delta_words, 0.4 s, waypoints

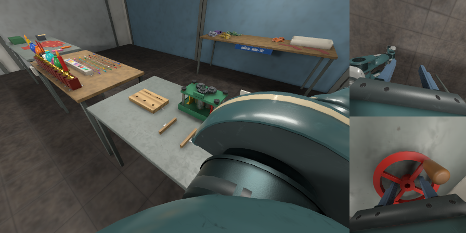R 334 558 280, 13 99 0, 5 -1 100, 58. L -448 231 -215, 0 100 -1, -80 0 61, 60. Base. Head -52 41. Camera 1379, 0 66 75, 100 0 0

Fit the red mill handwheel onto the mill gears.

R left 1 up 1 close 51 L right 0 tipaway 1 B500500500
